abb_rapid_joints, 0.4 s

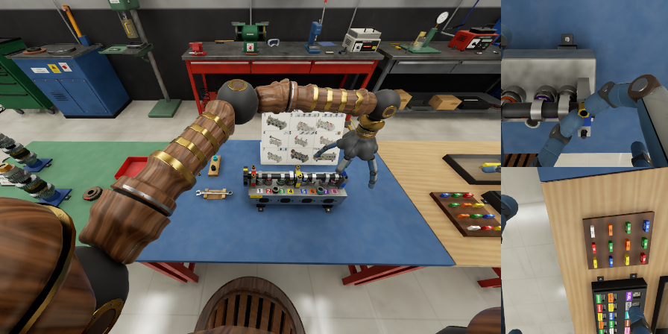R joints 93 107 -95 83 107 -87 31, 500 -796 257, 0 0 -100, 74 -67 0, 195, tips 0 -110 179, 145 0 158, 0 110 179, -146 0 158. L joints -10 97 -98 70 99 -85 -136, 627 -286 164, 1 -1 -100, 81 -58 1, 8, tips 0 14 162, 116 0 177, 0 -14 161, -115 0 177. Torso joints 266. Base. Head 10 48. Camera 113 8 688, 65 12 -75, 18 -98 0
T_ROB_R: MoveAbsJ [93.2,106.8,-94.7,83.1,107.1,-87.3,30.8], vmax, fine, tool0;
T_ROB_R: g_MoveTo 195.4;
T_ROB_R: Set_thumb [0.0,-109.7,178.7];
T_ROB_R: Set_index [145.3,0.0,157.8];
T_ROB_R: Set_middle [0.1,109.5,178.8];
T_ROB_R: Set_ring [-145.5,0.0,157.9];
T_ROB_L: MoveAbsJ [-10.5,97.4,-97.6,70.5,99.0,-84.7,-135.6], vmax, fine, tool0;
T_ROB_L: g_MoveTo 8.4;
T_ROB_L: Set_thumb [0.0,13.6,161.9];
T_ROB_L: Set_index [115.7,0.0,176.9];
T_ROB_L: Set_middle [0.3,-14.4,161.4];
T_ROB_L: Set_ring [-115.3,0.5,177.4];
Set_torso [266.0];
Set_base [0.0,0.0,0.0];
Set_head [10.1,48.2];

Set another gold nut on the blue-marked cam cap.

T_ROB_R: MoveAbsJ [93.1,106.9,-94.7,83.0,107.1,-87.3,30.8], vmax, fine, tool0;
T_ROB_R: Set_index [145.1,0.0,158.0];
T_ROB_R: Set_middle [0.1,108.8,178.9];
T_ROB_R: Set_ring [-145.6,0.0,157.8];
T_ROB_L: MoveAbsJ [-10.5,97.3,-97.5,70.5,98.9,-84.7,-135.6], vmax, fine, tool0;
T_ROB_L: g_MoveTo 5.8;
T_ROB_L: Set_thumb [0.0,13.5,161.1];
T_ROB_L: Set_index [115.5,0.0,177.0];
T_ROB_L: Set_middle [0.3,-13.7,160.7];
T_ROB_L: Set_ring [-115.2,0.5,177.5];
